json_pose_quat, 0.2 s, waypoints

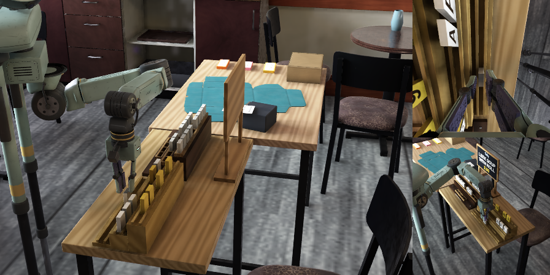R 449 -384 77, -1 0 -100, -91 40 0, 19. Base. Camera 438 -1716 852, 16 89 -43, 98 -18 0
{"arm": {"position": [0.449, -0.384, 0.077], "rotation": [0.003, 0.545, -0.838, 0.000], "gripper": 0.019}, "base": [0.000, 0.000, 0.000]}

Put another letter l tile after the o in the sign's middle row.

{"arm": {"position": [0.449, -0.384, 0.065]}}
